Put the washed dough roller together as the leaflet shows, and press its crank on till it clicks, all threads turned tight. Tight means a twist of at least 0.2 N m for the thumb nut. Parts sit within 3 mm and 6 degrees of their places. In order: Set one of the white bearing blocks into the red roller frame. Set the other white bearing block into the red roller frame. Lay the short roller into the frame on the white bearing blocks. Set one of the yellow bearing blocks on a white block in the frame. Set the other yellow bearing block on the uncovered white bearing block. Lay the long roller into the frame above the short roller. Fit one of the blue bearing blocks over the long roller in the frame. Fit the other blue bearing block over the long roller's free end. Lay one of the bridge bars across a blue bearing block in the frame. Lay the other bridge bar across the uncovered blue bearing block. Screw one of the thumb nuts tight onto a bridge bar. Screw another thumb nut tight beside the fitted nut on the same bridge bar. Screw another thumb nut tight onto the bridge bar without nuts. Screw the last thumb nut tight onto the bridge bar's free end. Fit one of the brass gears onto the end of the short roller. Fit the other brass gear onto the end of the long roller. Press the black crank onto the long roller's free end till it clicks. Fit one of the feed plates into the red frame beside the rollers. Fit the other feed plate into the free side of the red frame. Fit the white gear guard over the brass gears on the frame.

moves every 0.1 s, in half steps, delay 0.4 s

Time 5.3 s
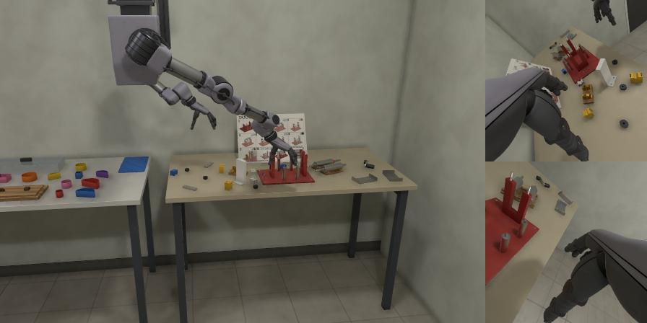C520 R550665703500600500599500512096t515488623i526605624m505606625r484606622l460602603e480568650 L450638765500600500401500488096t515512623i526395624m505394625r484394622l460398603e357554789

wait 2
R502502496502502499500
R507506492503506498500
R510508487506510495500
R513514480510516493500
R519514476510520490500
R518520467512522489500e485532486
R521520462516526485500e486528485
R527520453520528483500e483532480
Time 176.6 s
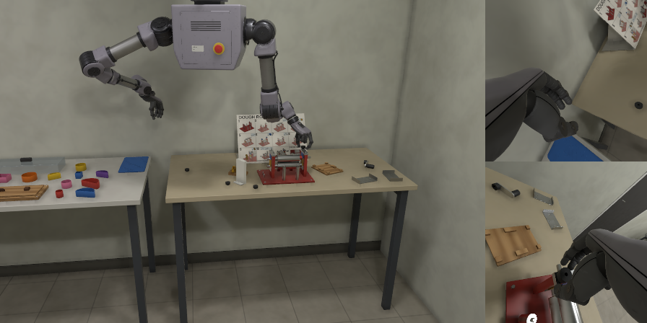C520 R586665768500600499590500456035t514522624i523571625m505572625r489540561l473539554e536600707 L385628787500600501453501412031t515476624i523430625m505430625r487430621l467429609e337549699

R500500498502378500500
R500498498502380502500
R500498498502384502500l500500501
R502496500502394502500
R502498500502396502500
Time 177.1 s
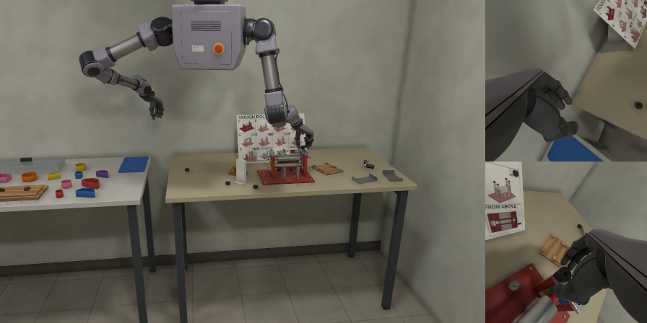C520 R585665767500600499582500558035t514522624i523572625m505572625r489540566l473538559e540598679 L385628787500600501453501412031t515476624i523430625m505430625r487430621l467429609e337549699

R502498500500398502500
R502498500500398502500
R500496500501394504500
R500496500499392504500
R502496502499386504500
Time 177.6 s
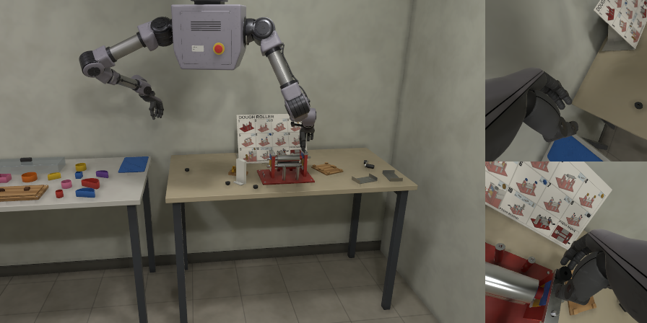C520 R586665767502600499499501600035t514522624i523572625m505572625r489540566l473538560e561589670 L385628787500600501453501412031t515476624i523430625m505430625r487430621l467429609e337549699

R503496504499384504500
R500496502499396504500
R498496502498420502500
R498498500498452502500
hold
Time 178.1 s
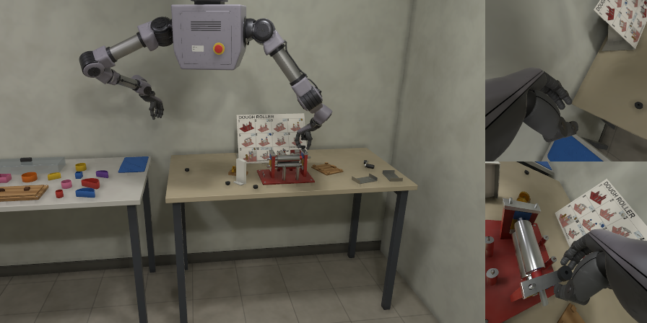C520 R586665766502600500418501557035t515522624i523572625m505572625r489540566l473538560e576583685 L385628787500600501453501411031t515476624i523430625m505430625r487430621l467429609e337549699

R500500500498496500500
hold
Ri500501500
Rt500503500i500498500m500496500
R500500498498500500500t500507500i499494500m500495500
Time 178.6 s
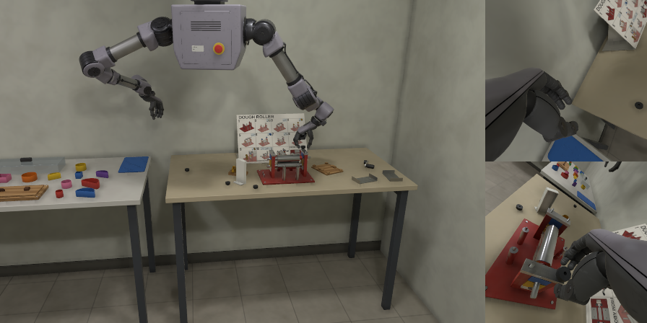C520 R586664767500600501401500512035t515522624i523572625m505572625r489540566l473538560e574586703 L385628787500600501453501411031t515476624i523430625m505430625r487430621l467429609e337549699

Ri499491500m500495500
R500500500500502500500t500503500i500497500m500495500
R500500500500504500500t500503500i500496500m500495500
R500500500500506500500t501500500i500500501m500500499
R500500500500512500500t501507498i500497499m500498498r500500499l500500498
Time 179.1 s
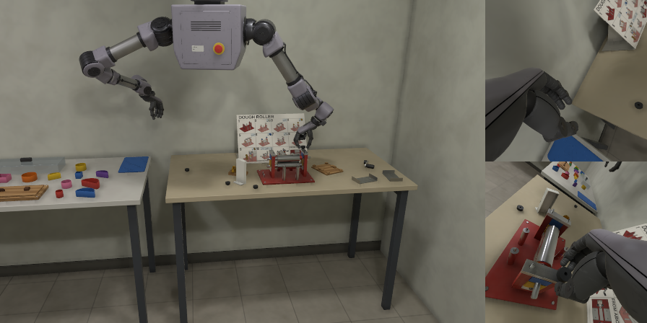C520 R586665766500600500401500512026t515527624i522568625m505568625r489540566l473538560e574586703 L385628787500600501453501411031t515476624i523430625m505430625r487430621l467429609e337549699

R500500500500520500500t502513496i500494498m500495497r500500497
R500500500500542500500t501512497m500495499l500500497
R500500500500566498500t501509498r500500497
R498500500502590498500r500500497l500500498
R498500500502608500500t501510497m500494498l500500498
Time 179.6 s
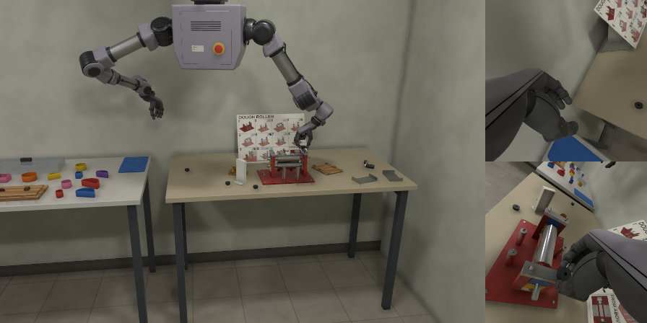C520 R586665766500600499402500518020t515529624i522564625m505565624r489540565l473538559e574586702 L385628787500600501453501411031t515476624i523430625m505430625r487430621l467429609e337549699

R500500500502614500500t501512497i499493498m500494498r500500497l500500498
R500502500502610500500t501514496m500493498l500500498
R500500500502604498500i499492498r500501497l500501498
R500500500502602498500l500501498
R500500502502600498500m500493497l500501498
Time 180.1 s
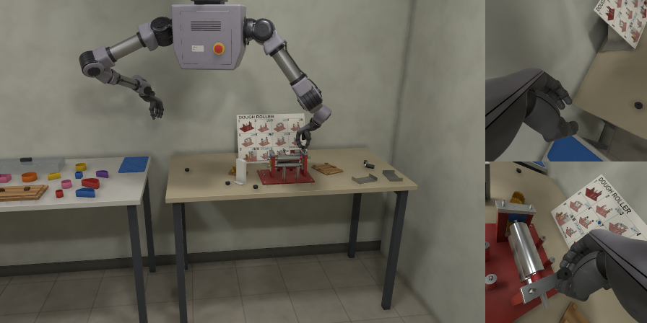C520 R585665766500600498437501578019t515530624i522564625m505565625r489540560l473538555e576583684 L385628787500600501453501412031t515476624i523430625m505430625r487430621l467429609e337549699

R500500502501602496500r500501499l500501498
R500502502501608496500
R502502502499612496500
R502500502499618496500r500501499l500501500
R502500502497618496500
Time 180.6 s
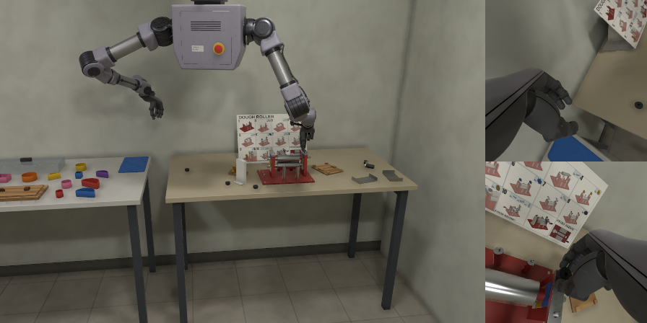C520 R585665767499600499523501597019t515530624i522564625m505564625r488541557l472539552e561589670 L385628787500600501453501411031t515476624i523430625m505430625r487430621l467429609e337549699

R502502500497618496500
R502502500498622498500
R502500500498618498500
R502500500498618498500
R502500498496620499500
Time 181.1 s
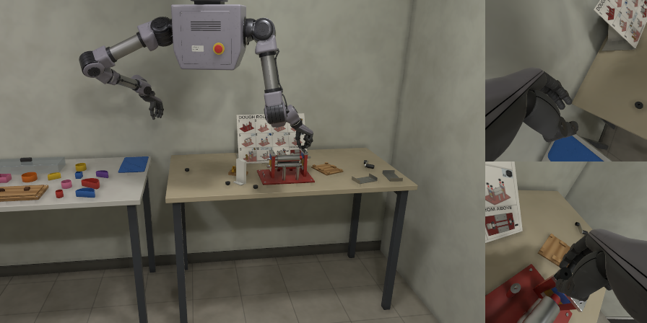C520 R585665767499600500594501533019t515530624i522563625m505564625r488543556l472540551e539598680 L385628787500600501453501411031t515476624i523430625m505430625r487430621l467429609e337549699

R502500498496622501500
R502500498496620501500
R502500498498600500500
R500500498498572502500
R500500498498542502500
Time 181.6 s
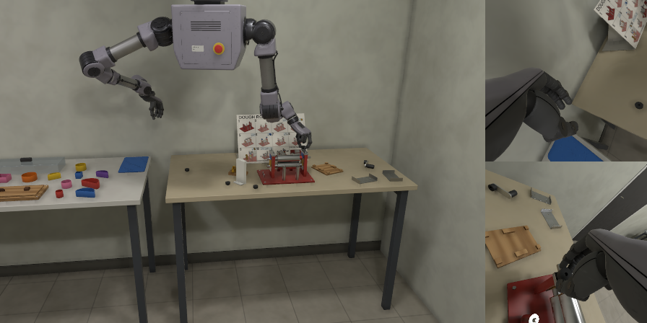C520 R586665768501600501576500435019t514530624i522563625m505564625r488543556l472541551e536600706 L385628787500600501453501411031t515476624i523430625m505430625r487430621l467429609e337549699

R498500498496518503500t503512496i500494498m500494498
R498500498t502509498i500496499m500496499
hold
Rt501509498
Rt500504499i500498499m500498499
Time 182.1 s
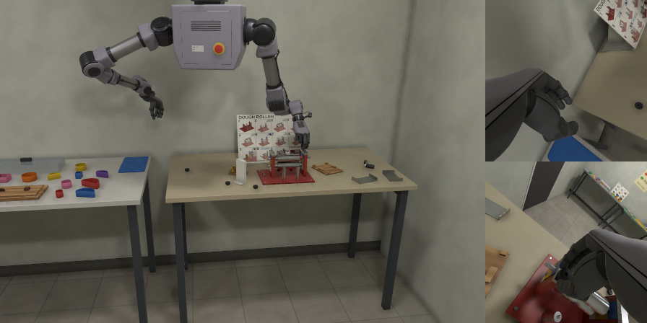C520 R586665767501600500520500402018t514530624i522563625m505564625r488543556l472541551e544595723 L385628787500600501453501411031t515476624i523430625m505430625r487430621l467429609e337549699

R500500500500498500500t500500499i500500499m500500499
R500500500500494500500t500499500i500501500m500501500
R498500500500488500500m500501500
R500500500500464500500t500499500i500501500m500501500
R500500500500436500500t500498500i500502500m500502500
R498502498500410500500t500495500i501506500m500505500r500499502l500499502
R496502501500390500500t500495500r500499505l501498505
